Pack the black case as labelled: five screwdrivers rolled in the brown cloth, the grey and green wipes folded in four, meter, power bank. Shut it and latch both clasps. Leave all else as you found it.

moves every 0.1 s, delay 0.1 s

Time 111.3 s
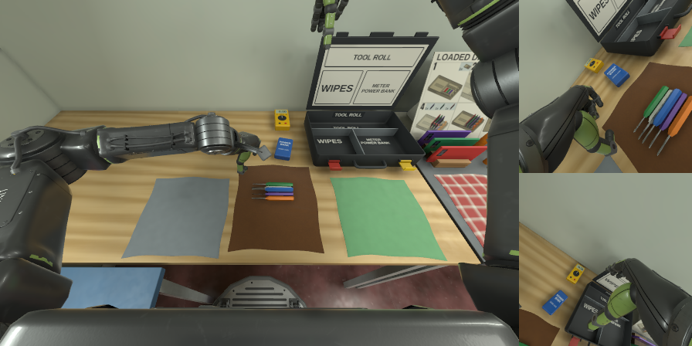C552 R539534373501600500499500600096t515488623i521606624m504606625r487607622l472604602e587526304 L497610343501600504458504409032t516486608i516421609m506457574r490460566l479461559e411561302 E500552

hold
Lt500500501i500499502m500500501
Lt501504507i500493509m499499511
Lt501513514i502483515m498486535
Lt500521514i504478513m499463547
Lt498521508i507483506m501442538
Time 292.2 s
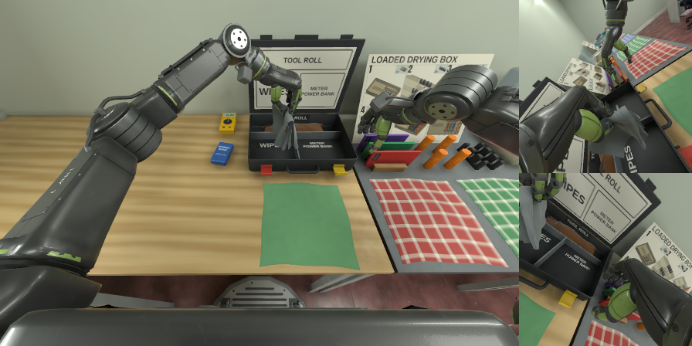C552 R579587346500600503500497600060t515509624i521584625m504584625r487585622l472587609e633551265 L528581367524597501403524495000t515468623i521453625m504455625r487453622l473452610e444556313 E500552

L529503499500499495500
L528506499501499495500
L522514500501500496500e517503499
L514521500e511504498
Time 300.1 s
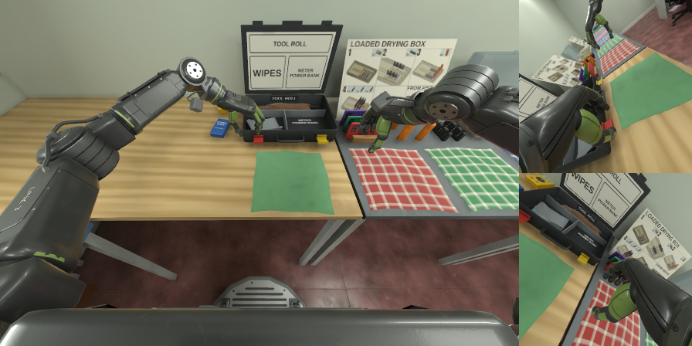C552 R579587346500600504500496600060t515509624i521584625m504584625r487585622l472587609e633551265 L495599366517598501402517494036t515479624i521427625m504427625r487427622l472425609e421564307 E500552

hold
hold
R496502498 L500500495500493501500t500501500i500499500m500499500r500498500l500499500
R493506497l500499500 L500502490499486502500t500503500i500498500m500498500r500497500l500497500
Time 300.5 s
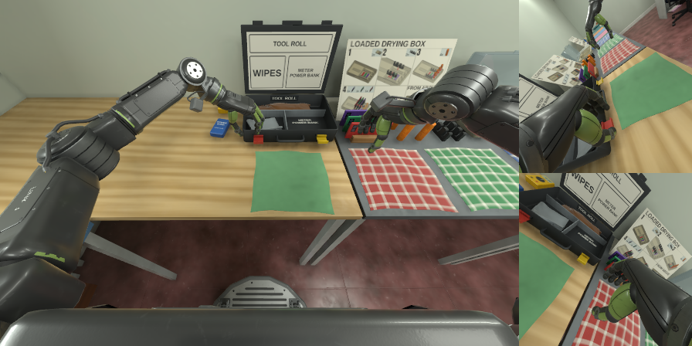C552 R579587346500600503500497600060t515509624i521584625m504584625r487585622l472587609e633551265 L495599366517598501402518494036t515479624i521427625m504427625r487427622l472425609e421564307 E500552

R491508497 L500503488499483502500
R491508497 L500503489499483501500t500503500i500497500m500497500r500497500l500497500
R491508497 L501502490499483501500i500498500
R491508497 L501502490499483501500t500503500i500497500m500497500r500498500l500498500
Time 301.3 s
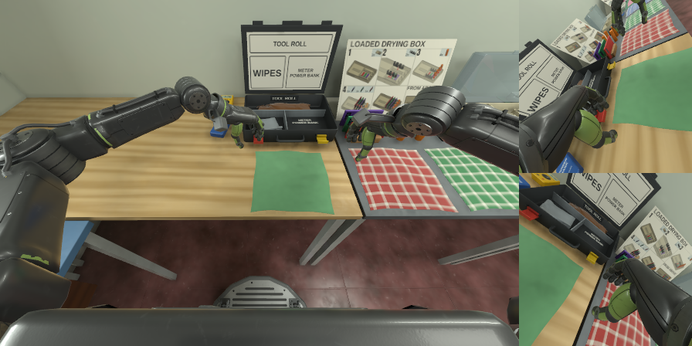C552 R573595345500600504500496600060t515509624i521584625m504584625r487585622l472586609e632553268 L496602358511599505415512448047t515484624i521422625m504422626r487422622l472420609e409561301 E500552

R492508497 L501503490499483502500t500502500i500498500
R492508497 L501503490498483502500t500503500i500497500m500497500r500497500l500497500
R493508498 L502503490498483501500
R493508498t500501500i500499500r500499500 L502504491499483501500t500503500i500497500m500497500r500497500l500498500
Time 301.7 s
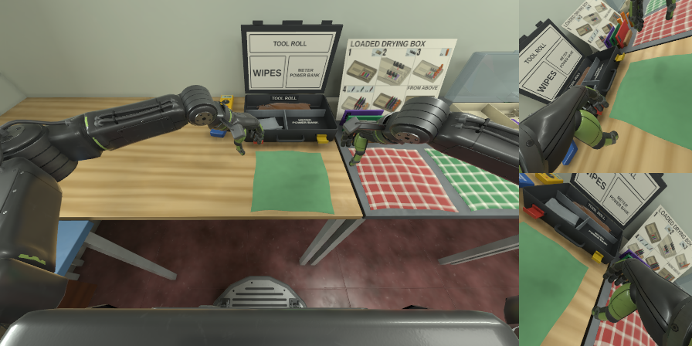C552 R570599344500600504500496600059t515509624i521584625m504584625r487585622l472586609e631555270 L497603354507600505431509428052t515487624i521420625m504420626r487419622l472417609e408558301 E500552

R493508497 L502505492499483502500
R492509497 L502505491499483502500i500498500l500499500
R490512496499500500500 L503508488498483501500
R488516495 L504512486498483501500
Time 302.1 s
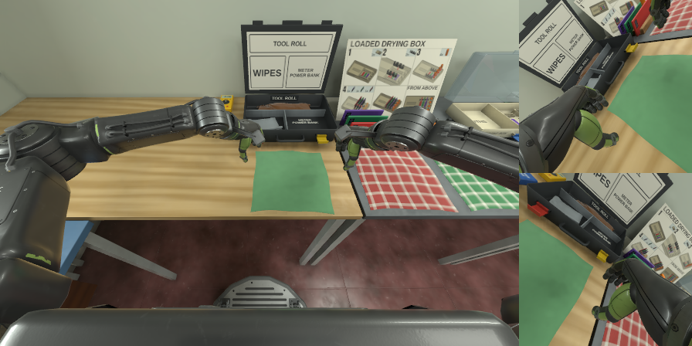C552 R567603343500600503500497600058t515510624i521583625m504584625r487584622l472586609e630556272 L498606351503600505452506412057t515489624i521417625m503417625r487417622l472415609e411559303 E500552

R487520494 L506517486498484501500
R486522494 L508520486498484501500
R487521494e494507508 L507520487498485501500e520510507
R488518494 L506518489499486501500
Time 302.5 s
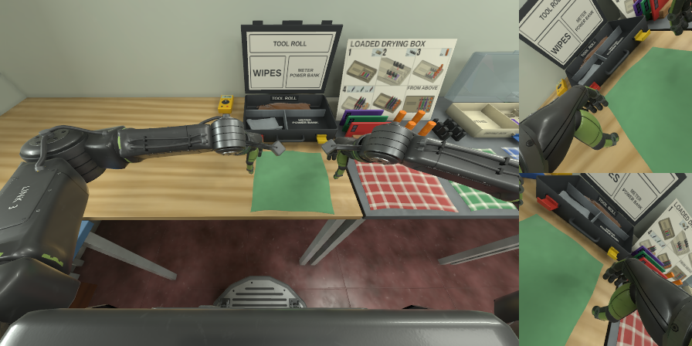C552 R561612341500600502500498600058t515510624i521583625m504584625r487584622l472586609e628560275 L501613345501600503476503403057t515489624i521417625m503417625r487416622l472414609e418564306 E500552

R491513495 L505514492499489500500
R494509496 L503510494499493500500
R496504497 L501504497
L500500498500499500500
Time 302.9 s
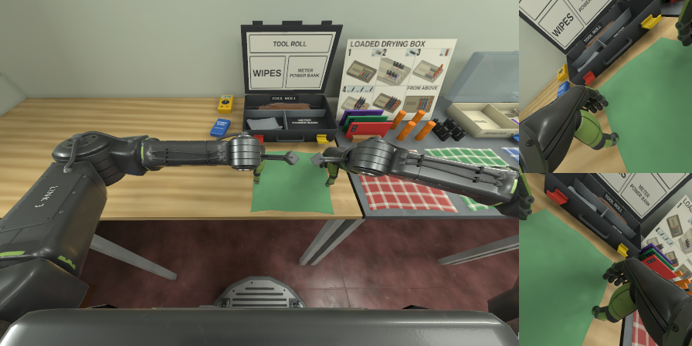C552 R558619339499600502500498600058t515510624i521583625m504583625r487584622l472586609e626563277 L503620341500600501492501400058t515489624i521417625m503417625r487416622l472414609e424568307 E500552

hold
R500499500
L499499499
R500502499 L499502500
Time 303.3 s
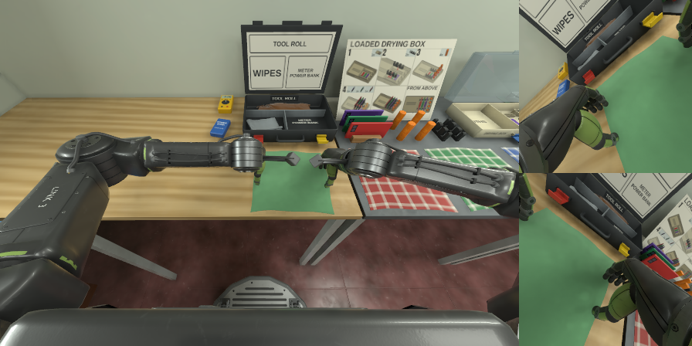C552 R557619339499600503500497600058t515510624i521583625m504583625r487584622l472586609e626563277 L503620341500600501493501400058t515489624i521417625m503417625r487416622l472414609e425568307 E500552

R499504498 L499505500
R499505499 L500506500
R499506499 L500506500
R499506499 L500506500
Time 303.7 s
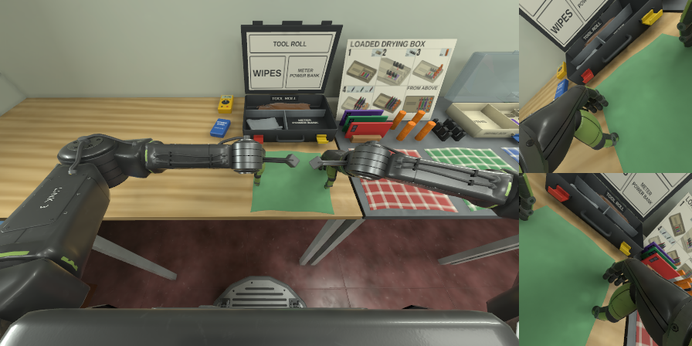C552 R557621339499600502500498600058t515510624i521583625m504583625r487584622l472586609e626564277 L504622341500600501493501400058t515489624i521417625m503417625r487416622l472414609e425570307 E500552

R499505499 L499506499
L499503499
R499502498500501499500 Lm501499500
hold
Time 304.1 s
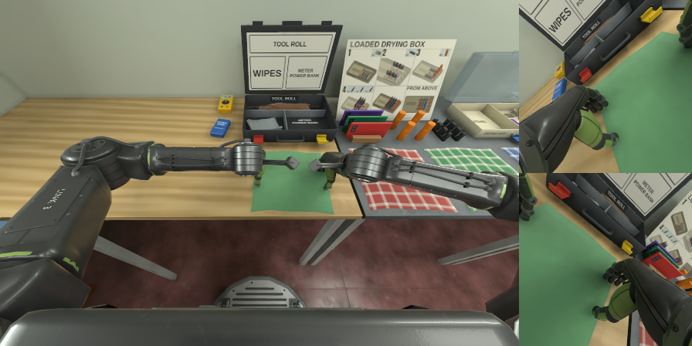C552 R557623339499600503499497600058t515510624i521583625m504583625r487584622l472586609e626565278 L504624342500600502493502400057t515489624i521417625m503417625r487416622l472414609e425571307 E500552

L499502499
Rt501505500i500495500m500495500r500495500l500495500 Lt500494500i500505500m500505500r500505500l501505500
hold
R499502499501500500500i500495500m500495500r500495500l500495500 Li500505500r500505500l500505500
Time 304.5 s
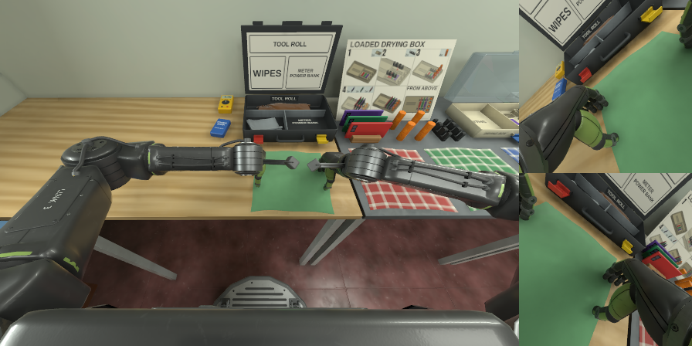C552 R557623339500600502500498600057t514511624i521582625m504583625r487583622l472585609e625565278 L504624342500600501493501400057t515490624i521418625m504418625r487417622l472415609e425571307 E500552

Rt501505500i500495500m500495500r500495500l500495500 Lt500495500i500505500m500505500r500505500l500505500
Ri500495500m500495500r500495500l500495500 Li500505500m500505500r500505500l500505500
R500502500t501505500i500495500m500495500r500495500l500495500 Lt501496500i500505500r500506500l500505500
Rt501500500i500496500m500495500r500495500l500495500 Lt501495500i500505500m500505500r500506500l500505500
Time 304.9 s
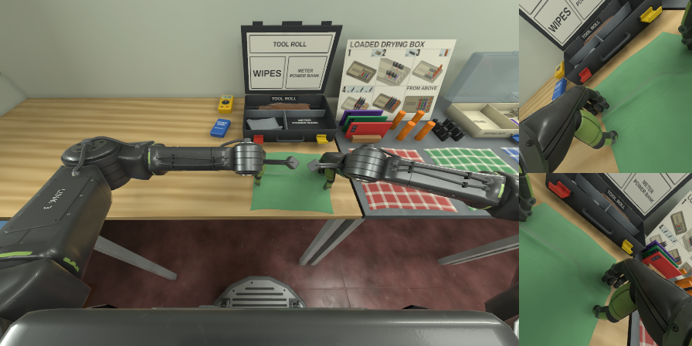C552 R557623339500600503500497600049t514512624i521576625m504576625r487576622l472578609e625565278 L504624342500600501493501400046t514485624i521424625m504424625r487424622l473423609e425571307 E500552

Ri500496500m500495500r500495500l500495500 Li500505500m500504500r500506500l500505500
Ri500496500m500495500r500495500l500495500 Lt501495500i500505500m500504500r500506500l500505500
Ri500496500m500495500r500495500l500495500 Lt500495500i500506500m500504500r500506500l500505500
Ri500496500m500495500r500495500l500495500 Lt500495500i500506500m500504500r500506500l500505500
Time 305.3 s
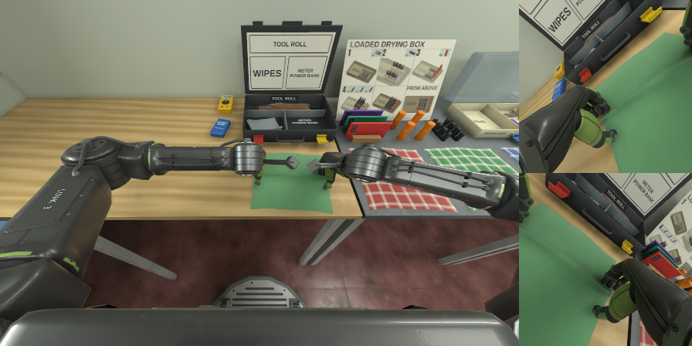C552 R557623339500600503500497600044t514511624i521570625m504570625r487570622l472572609e625565278 L504624342500600501493501400038t515483624i521430626m504429625r487431622l472429609e425571307 E500552

Ri500496500m500495500r500495500l500495500 Lt500495500i500506500m500504500r500506500l500505500
Ri500496500m500495500r500494500l501495500 Lt500495500i500506500m500504500r500506500l500505500
Ri500496500m500495500r500494500l501495500 Lt501494500i500506500m500504500r500506500l500505500
Ri500496500m500495500r500494500l500495500 Lt501494500i500506499m500504500r500506500l500505500
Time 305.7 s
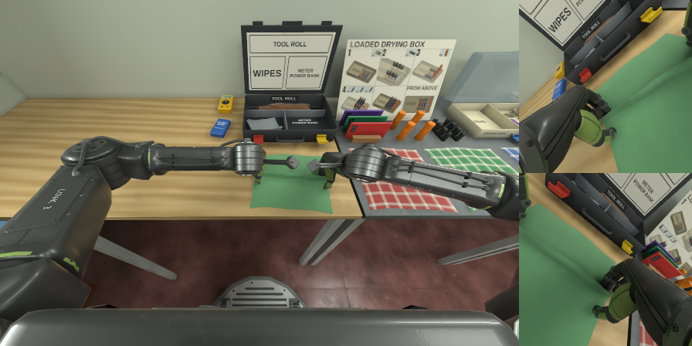C552 R557623339500600503500497600038t514511624i521565625m504564625r487564622l472566609e625565278 L504624342500600501493501400029t514479624i521436626m504434625r487439622l472435609e425571307 E500552

Ri500496500m500495500r500494500l500495500 Lt501494500i500507499m500504500r500506499l500505500
Ri500496500m500495500r500494500l500495500 Lt500494500i500506500m500504501r500506499l500505500
Ri500495500m500495500r500494500l500495500 Lt500494500m500504500r500506500l500505500
Ri500495500m500495500r500494500l500495500 Lt500493500i500505500m500505500r500505500l500506500
